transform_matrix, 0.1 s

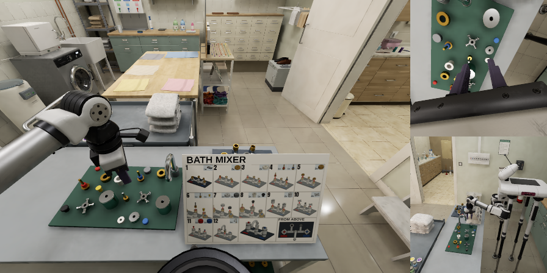R 532 233 1069, 1 0 -100, -88 -48 -1, 35. Base. Camera 254 0 1461, 75 0 -66, 0 -100 0
matrix: 0.478 -0.878 0.009 0.532 -0.878 -0.478 -0.004 0.233 0.008 -0.006 -1.000 1.069; gripper: 0.035
base: 0.000 0.000 0.000

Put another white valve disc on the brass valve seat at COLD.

matrix: 0.479 -0.878 0.005 0.494 -0.878 -0.479 -0.001 0.274 0.003 -0.003 -1.000 1.039
